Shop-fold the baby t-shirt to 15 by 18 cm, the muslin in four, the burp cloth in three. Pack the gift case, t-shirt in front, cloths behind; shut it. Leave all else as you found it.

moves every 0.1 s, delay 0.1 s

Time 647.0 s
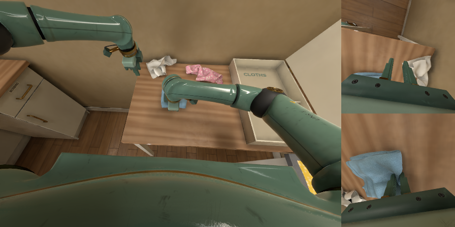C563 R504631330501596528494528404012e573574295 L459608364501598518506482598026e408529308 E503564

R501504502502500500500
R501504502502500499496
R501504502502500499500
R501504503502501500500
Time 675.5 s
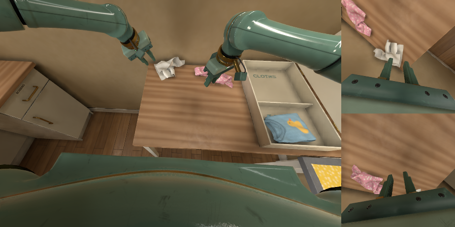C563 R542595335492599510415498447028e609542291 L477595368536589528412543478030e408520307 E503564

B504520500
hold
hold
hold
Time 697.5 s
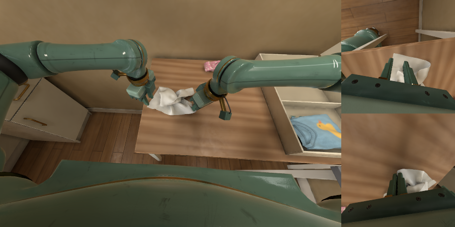C563 R525606309475596510416484448002e609541288 L476607318506600500544497590028e402546303 E503564

hold
L499499500500500500500
hold
hold
L502505498500499502500
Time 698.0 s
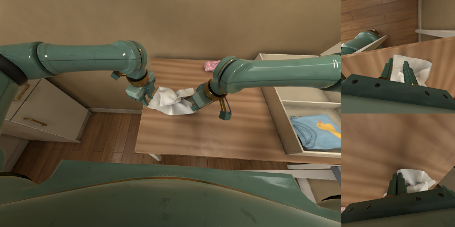C563 R525606309475596510416484448002e609541288 L476607318506600500545497590028e402546303 E503564

L503511497500498503500
L503514496500498504500
L503513496501498503500
L502510497501499502500
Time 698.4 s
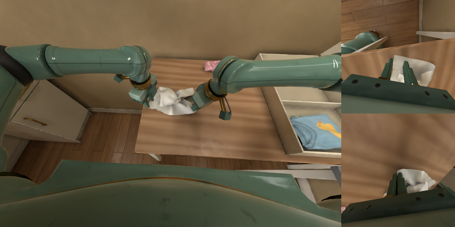C563 R525606309475596510416484448002e609541288 L477611317501600500542499591028e406548304 E503564

L501507498
L500506500
L500506500
hold
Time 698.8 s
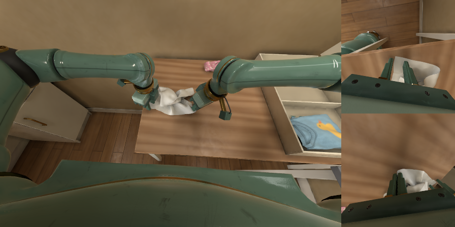C563 R525606309475596510416484448002e609541288 L477614317500600501542499591028e406550304 E503564

hold
hold
L500502500499500500496
L500502501499500500492
L500502501
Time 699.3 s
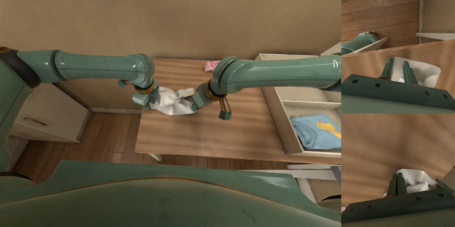C563 R525606309475596510416484448002e609541289 L477615317501600501542499591020e407550304 E503564

L500502501500500500495
L501502502
L501502501500500500497
L501502502
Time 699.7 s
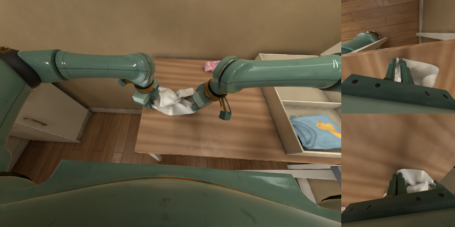C563 R525606309475596510416484448002e609541289 L477615318501600501542499591014e407550304 E503564

L500502501499500500497
L500502502
L500502501500500500497
L501502502
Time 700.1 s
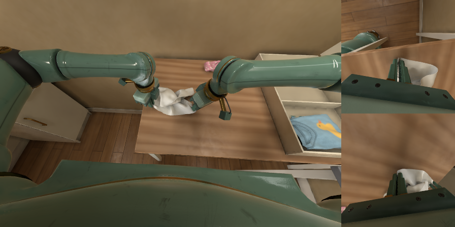C563 R525606309475596510416484448002e609541289 L478614319501600500542499591002e407550305 E503564

hold
L501502502
L501502502
hold
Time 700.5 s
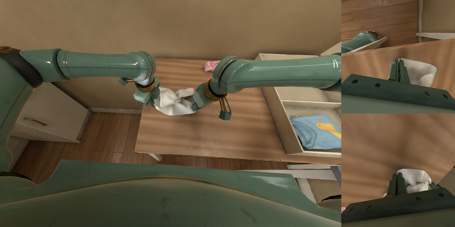C563 R525606309475596510416484448002e609541289 L478615319501600501542499591002e408550305 E503564

hold
hold
R502492506501500500500 L501488501502495498500
R503485512503500500500 L502473502504490495500
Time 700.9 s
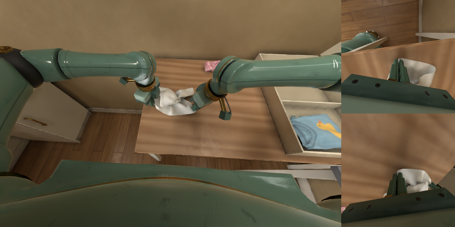C563 R525605309475596510416484448002e609541289 L478614319501600501541499591002e408550305 E503564

R504481515504500500500 L503464503505487493500
R504481514504500500500 L503464503505487493500
R503479515503500500500 L503467507504490495500
R503476516503500499500 L502469512504493496500
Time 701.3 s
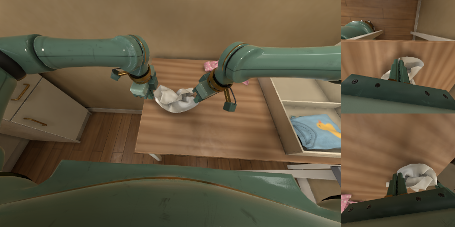C563 R527597316475595516416487447002e610536288 L480599321510599510523488597002e403541304 E503564

R503473516504501499500 L502470514504495497500
R503473515504501500500 L502471514504495497500
R504474515503500500500 L502471513504495498500
R504474515503500500500 L502471514504495498500
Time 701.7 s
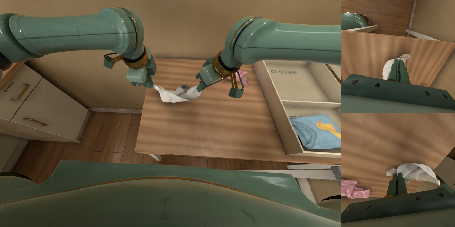C563 R528586323475595520416490447002e610530288 L480587327513598516514482597002e403534304 E503564

R503473515504501500500 L502471514504496497500
R503473515504501499500 L502471514504495497500
R503474515503500499500 L502471514505495498500
R503473516503500500500 L502471514505496498500
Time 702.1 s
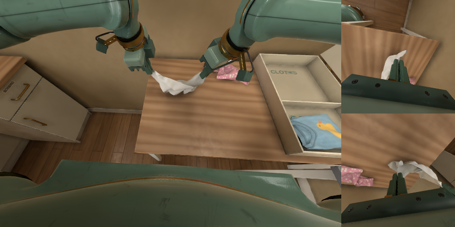C563 R530575329476594525415493447002e610524287 L481575333515596523507476597002e403527304 E503564

R502473516505500500500 L502471514505497498500
R501472515506501500500 L501470514505498498500
R501471514506501499500 L501471514506499498500
R501471514506501499500 L501471514506500498500
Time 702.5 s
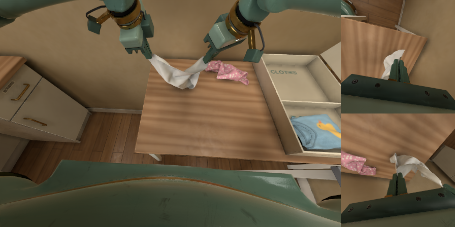C563 R530565335476592531415496447002e609520287 L482564339516594529503470595002e404523304 E503564

R500471515506501500500 L501471514507500498500
R501472515507501500500 L500472514506500498500
R501471515507500500500 L500471515506500499500
R501472514506500500500 L501473514506500499500
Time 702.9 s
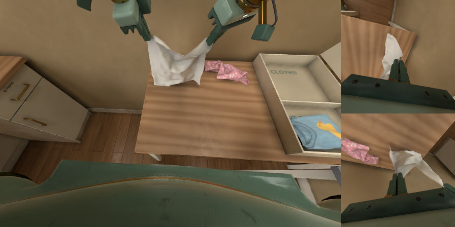C563 R531551342477589540414502448002e607514287 L482551346519591538503461592002e405517303 E503564

R500483508 L501482508
R500493503502501500500
R500499500
hold
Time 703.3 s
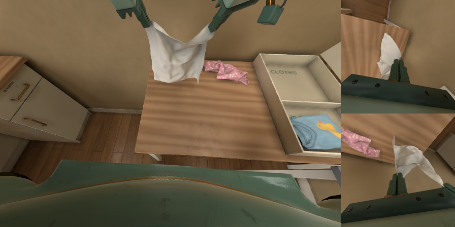C563 R531547344477587543414503449002e606513287 L482546348520589541502458591002e405516303 E503564

hold
hold
hold
hold
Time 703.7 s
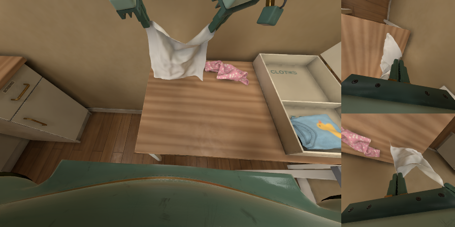C563 R531547344477587543414503449002e606513287 L482546348520589541502458591002e405516303 E503564

hold
hold
hold
hold
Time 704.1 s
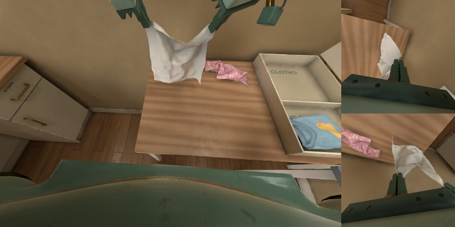C563 R531547344477587543414503449002e606513287 L482546348520589541502458591002e405516303 E503564

hold
hold
hold
hold
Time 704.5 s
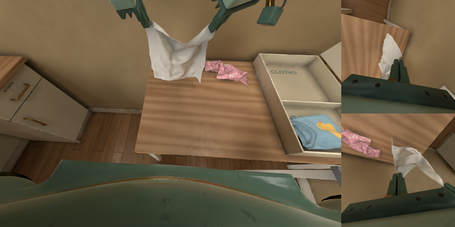C563 R531547344477587543414503449002e606513287 L482546348520589541502458591002e405516303 E503564

hold
hold
hold
hold
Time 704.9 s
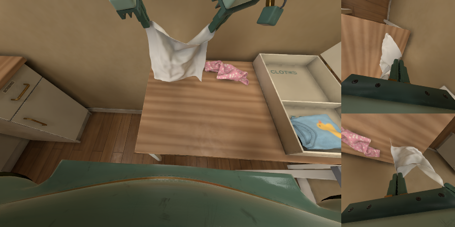C563 R531547344477587543414503449002e606513287 L482546348520589541502458591002e405516303 E503564

hold
hold
hold
hold
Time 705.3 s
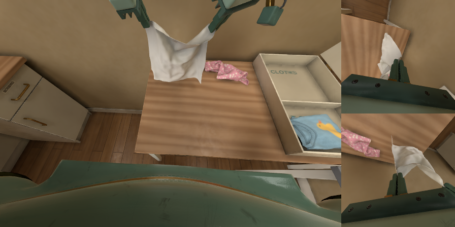C563 R531547344477587543414503449002e606513287 L482546348520589541502458591002e405516303 E503564

hold
hold
hold
hold
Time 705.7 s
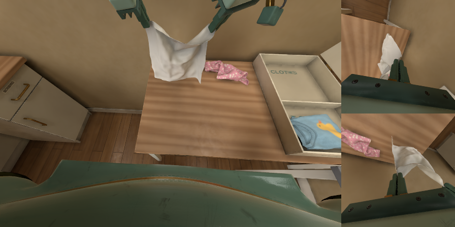C563 R531547344477587543414503449002e606513287 L482546348520589541502458591002e405516303 E503564

hold
hold
hold
hold
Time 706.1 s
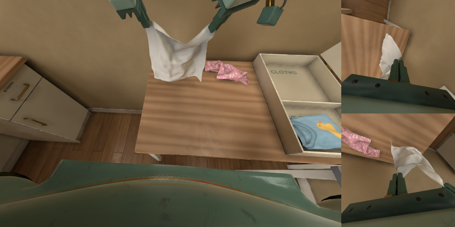C563 R531547344477587543414503449002e606513287 L482546348520589541502458591002e405516303 E503564

hold
hold
hold
hold
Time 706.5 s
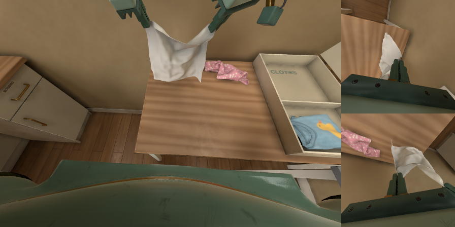C563 R531547344477587543414503449002e606513287 L482546348520589541502458591002e405516303 E503564

hold
hold
hold
hold
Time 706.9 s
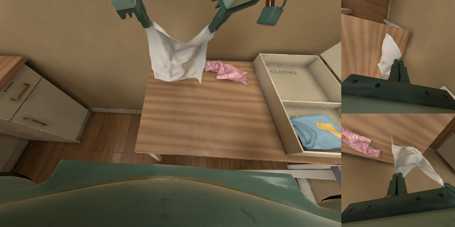C563 R531547344477587543414503449002e606513287 L482546348520589541502458591002e405516303 E503564

hold
R502499499 L498499500
R504499499 L497499500
R505499499 L496499500
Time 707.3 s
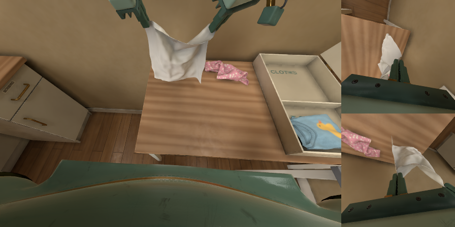C563 R532547344477587543414503449002e607513287 L482546348520589541502458591002e405516303 E503564

R505500499 L496500499
R505500499 L496500499
R505500499 L496500500
L497499500
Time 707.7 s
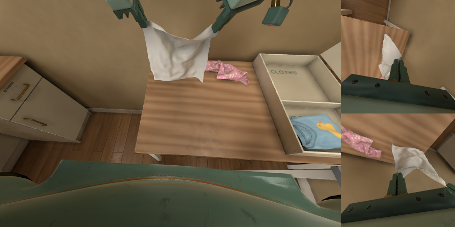C563 R533547344477587543414503449002e608513286 L480546348520589541502458591002e404516302 E503564

hold
hold
hold
hold
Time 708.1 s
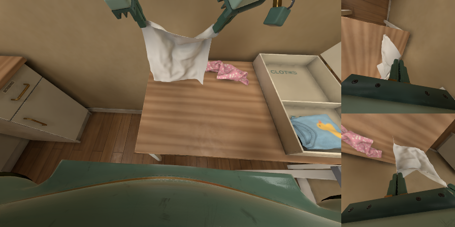C563 R534547344477587543414503449002e609513285 L480546348520589541502458591002e403516302 E503564

hold
hold
hold
hold
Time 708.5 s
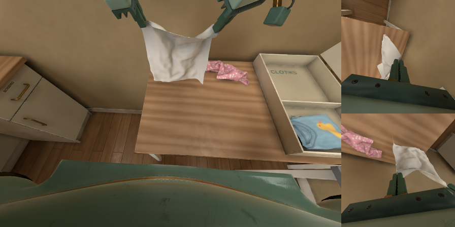C563 R534547344477587543414503449002e609513285 L480546348520589541502458591002e403516302 E503564

hold
hold
hold
R501499498 L500499498
R501497490499499500500 L499498490499500500500
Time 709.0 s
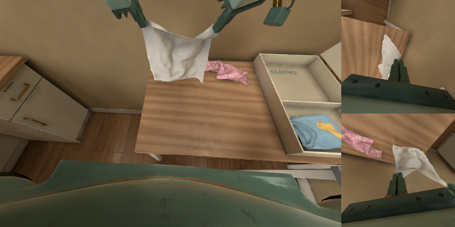C563 R534547344477587543414503449002e609513285 L480546348520589541502458591002e403516302 E503564

R500495482498499500500 L498496480498500500500
R500494477497500500500 L497494475497500500500
R500495476496500500500 L497494475497500500500
R500495477496500499500 L497495476497500500500
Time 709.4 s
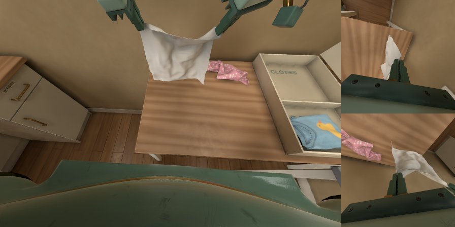C563 R534545336477589540414501449002e611511283 L479545339520590538502461592002e401513300 E503564

R500495477497499499500 L497496476497500500500
R500495477497499500500 L497495475497500500500
R500495477497499500500 L498495475496501501500
R500497477496500500500 L499497476496501501500
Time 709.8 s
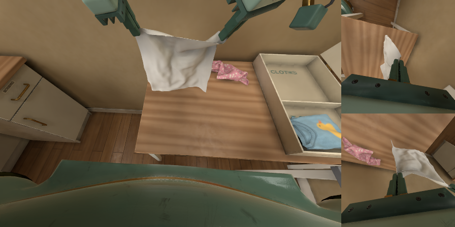C563 R534543326477590536415499448002e613508280 L478543329519592534503465593002e398509297 E503564

R499499478496500500500 L498500477496500500500
R498501478496499500500 L498501478496500500500
R498501478496499500500 L498501478496500500500
R499501478496499500500 L499501478496501500500
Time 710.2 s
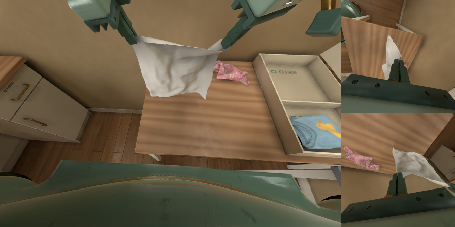C563 R534544317477592531415496447002e614506277 L477543320519594529503470595002e396507295 E503564

R499500478496500500500 L499500478496501500500
R498500478496500500500 L499501478496500501500
R498501478495499501500 L499501478496500501500
R499501477495499501500 L499501478495500500500
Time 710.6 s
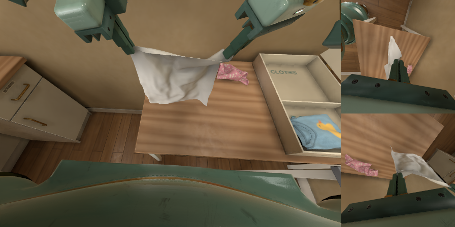C563 R533544308476594526415493447002e615505275 L476544311519595524504475597002e395505293 E503564

R499501480496499500500 L499501481496500500500
R499505493 L499505493497501500500
R500509507498500500500 L500509506
R501512515 L501512515498500500500
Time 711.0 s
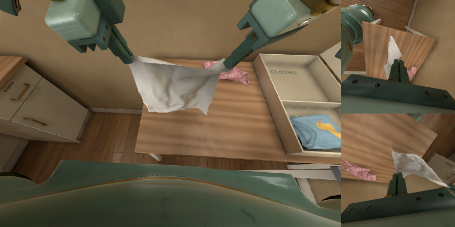C563 R533546305476595522416490447002e615505275 L476546308519596520505479598002e395506293 E503564

R502512516499500500500 L501512516
R501512515 L501512515499500500500
R501512515 L501511515
R501512515499499500500 L501511515499500500500
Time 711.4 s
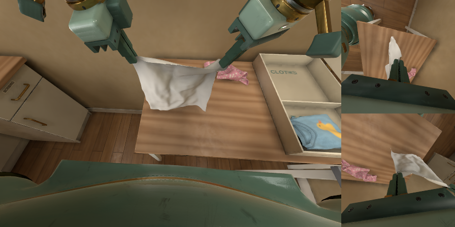C563 R533551312476595520416490447002e615509278 L477551315519597518505481598002e396510296 E503564

R501511515 L501512515
R501511515 L501512515499500500500
R501512515500500500500 L501512515
R501513514 L501513515
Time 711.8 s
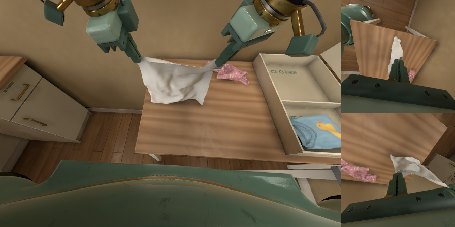C563 R534556318476595519416489447002e614513281 L477556321519597516505482598002e397515298 E503564

R501514513499500500500 L501513514500500500500
R501509508 L500509508
R500503503 L500503503500500500500
hold
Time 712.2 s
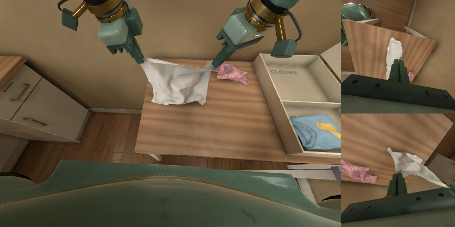C563 R534560322476595518416488447002e613516282 L477560325519597516505483598002e398518299 E503564

hold
hold
hold
hold
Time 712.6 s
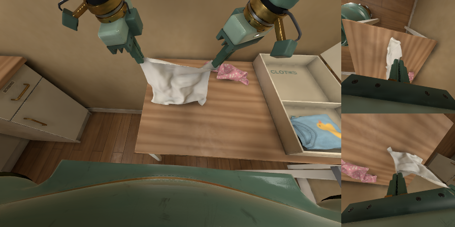C563 R534560322476595518416488447002e613516282 L477560325519597516505483598002e398518299 E503564

R501506505 L500506505
R501512511 L500512511499500500500
R501516515499500500500 L501516515
R501516515 L501515515
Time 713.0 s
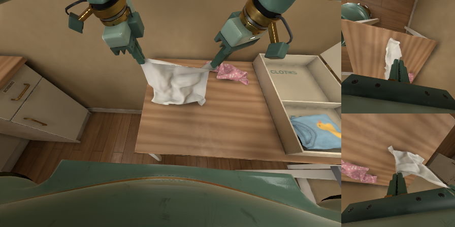C563 R534564326476596517416488447002e612519284 L478564329519597515505484599002e399521300 E503564

R501515514 L501515514500500500500
R501515514500500500500 L501515514499500500500
R501515514 L501516515
R501516514499500500500 L501516515
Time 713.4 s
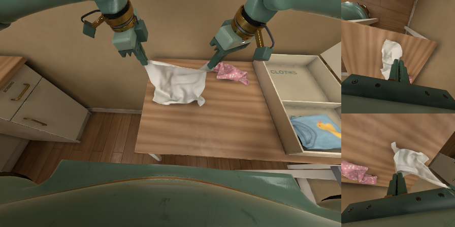C563 R535571332476596516416488447002e610523286 L478571335519597514505485599002e401526302 E503564

R501516514 L501515514500500500500
R501515514 L501515514
R501516514 L500516514
R501516515 L500516514500500500500
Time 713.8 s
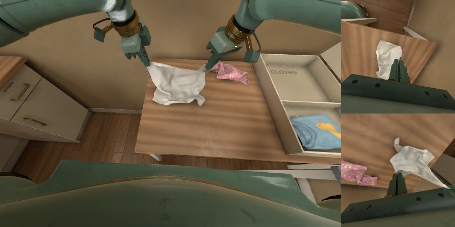C563 R535578338476596515416487447002e608527289 L478578342519597513505486599002e403531304 E503564

R501516515 L501516515
R501516515 L501516515
R501517514 L501516515
R501517515 L501516514
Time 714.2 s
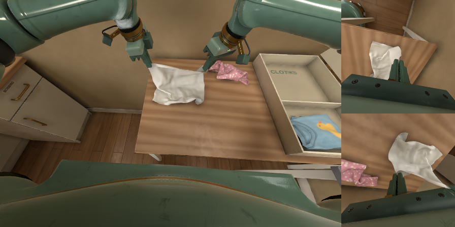C563 R536585345476596515416487447002e606532291 L479585348519597513505486599002e406535306 E503564

R501516515 L501516515
R501516514 L501516515
R501516514 L501516515
R501516515 L501517514
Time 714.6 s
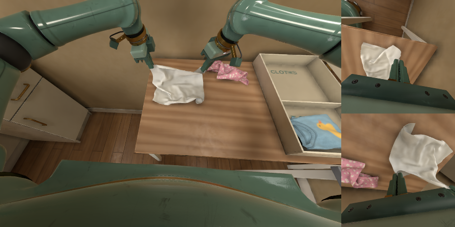C563 R536592351476596515416487447002e602537293 L479592355519597513505486599002e409540307 E503564

R501516515 L501516514
R500516514 L501516514
R501516515 L501516515
R501516515 L501517515
